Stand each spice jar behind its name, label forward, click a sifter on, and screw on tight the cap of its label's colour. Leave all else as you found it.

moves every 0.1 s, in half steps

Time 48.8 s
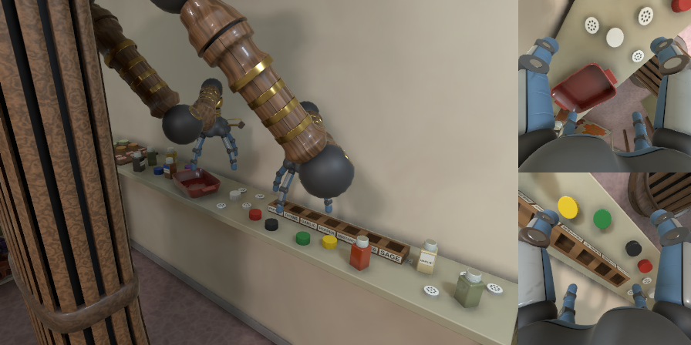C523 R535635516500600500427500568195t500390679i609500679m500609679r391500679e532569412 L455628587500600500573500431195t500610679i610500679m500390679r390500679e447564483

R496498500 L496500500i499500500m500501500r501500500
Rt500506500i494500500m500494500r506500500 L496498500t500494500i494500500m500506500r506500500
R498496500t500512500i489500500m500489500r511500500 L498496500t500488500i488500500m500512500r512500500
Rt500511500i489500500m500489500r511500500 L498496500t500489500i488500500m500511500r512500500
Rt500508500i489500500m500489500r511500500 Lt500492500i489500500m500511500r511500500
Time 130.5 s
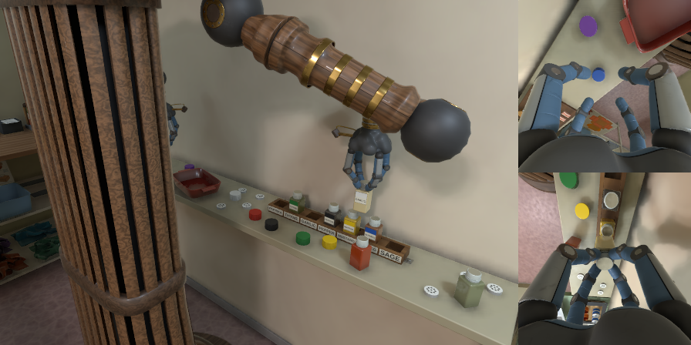C523 R581615504501600500598499520027t500476678i524500679m500523679r478500679e575544398 L388626643500600500577500436075t500547679i547500679m500453679r453500679e314563569

R417498568502504502500e517530571
R419498569502504500500e515532574
R419498569502506500500e512534582
R421498567500506500500e510532586
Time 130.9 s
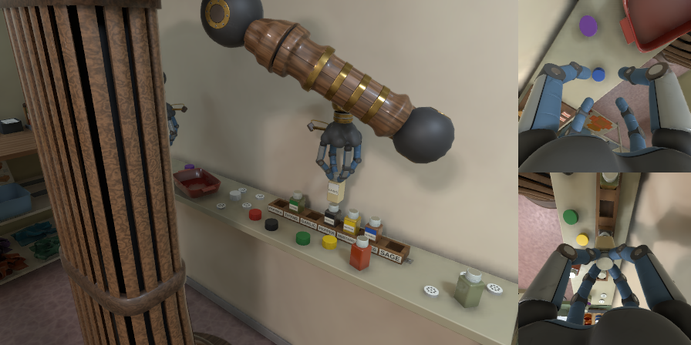C523 R563615520501600500599499516027t500476678i524500679m500523679r478500679e579551414 L388626643500600500577500436075t500547679i547500679m500453679r453500679e314563569

R426502559500504500500e504530581
R435510550502504502500e497528570
R455530535
R473552519
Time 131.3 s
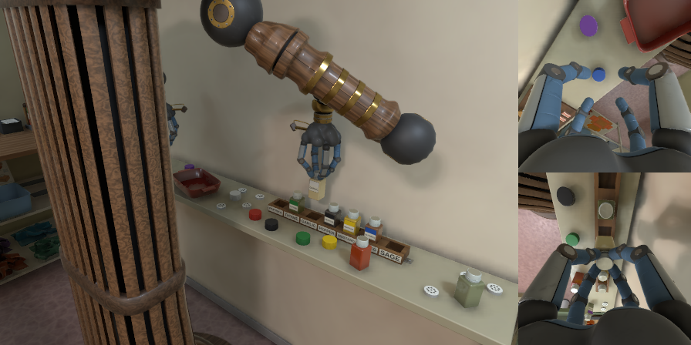C523 R550620530500600500599500514027t500476678i524500679m500523679r478500679e578557429 L388626643500600500577500436075t500547679i547500679m500453679r453500679e314563569

R489564507
R498564500e486520500
R500546496
R500522496
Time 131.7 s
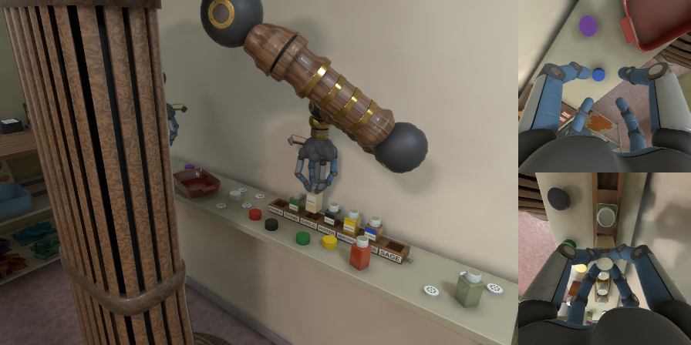C523 R550632531500600500599500514027t500476678i524500679m500523679r478500679e575562430 L388626643500600500577500436075t500547679i547500679m500453679r453500679e314563569

R500506498
hold
Rt500511495i481501490m500481490r519501489
hold
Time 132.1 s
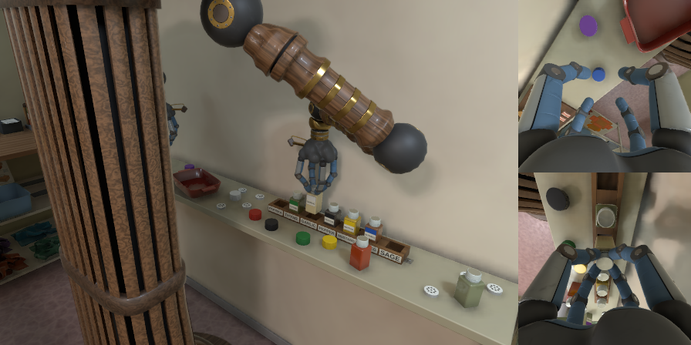C523 R550633531500600500599500514027t500476678i524500679m500523679r478500679e575563429 L388626643500600500577500436075t500547679i547500679m500453679r453500679e314563569

hold
hold
R500500496
R501500494
hold
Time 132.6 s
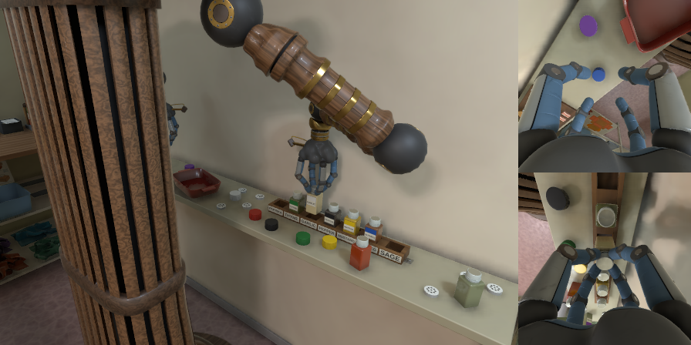C523 R550633531500600500599500514027t500476679i524500679m500523679r478500679e575563429 L388626643500600500577500436075t500547679i547500679m500453679r453500679e314563569

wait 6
R500498498
hold
hold
R500502496500502498500
R502506496500504498500
R502510496
